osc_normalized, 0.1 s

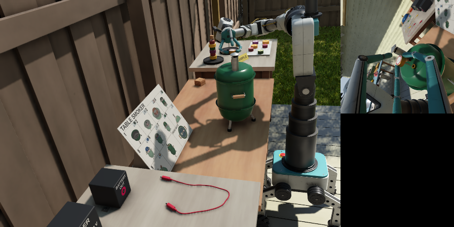R 355 57 1119, -27 94 -19, 8 -17 -98, 36, tips 0 -24 200, 22 12 200, -22 12 199. Base. Camera 124 1516 1578, 35 -81 -47, -94 -32 -14

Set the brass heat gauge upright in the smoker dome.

[0.001, 0.009, -0.015, -0.020, 0.003, 0.000, 0.75, 0.000, 0.000, 0.000, 0.000, 0.000, 0.000, 0.000, 0.000, 0.000, 0.000, 0.000, 0.000]
